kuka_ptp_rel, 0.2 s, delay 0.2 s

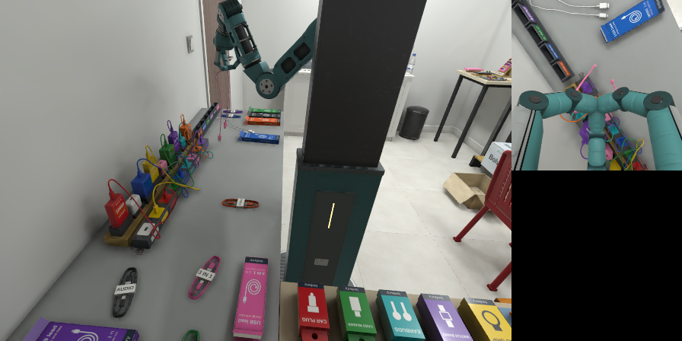R joints -74 35 118 -41 -106 -164, 304 402 357, 26 4 -96, -86 -45 -25, 0, tips 0 -7 138, 7 4 138, -8 5 138. Torso joints 822. Base. Camera -819 176 580, 85 8 -53, 10 -99 1

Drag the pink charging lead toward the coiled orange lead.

PTP_REL {A1 -1.26, A2 -5.23, A3 4.03, A4 0.37, A5 1.10, A6 0.41}
